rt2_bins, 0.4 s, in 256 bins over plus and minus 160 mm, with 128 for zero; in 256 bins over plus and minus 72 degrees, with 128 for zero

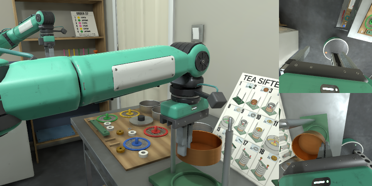R 499 -631 148, 0 0 -100, -99 -13 0, 3. L 389 308 275, 0 0 -100, 0 -100 0, 110. Base. Camera 164 -1005 419, 49 83 -26, 86 -51 -2

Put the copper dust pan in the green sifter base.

0 128 128 87 128 128 128 255 128 128 128 128 128 128 0 128 128 128
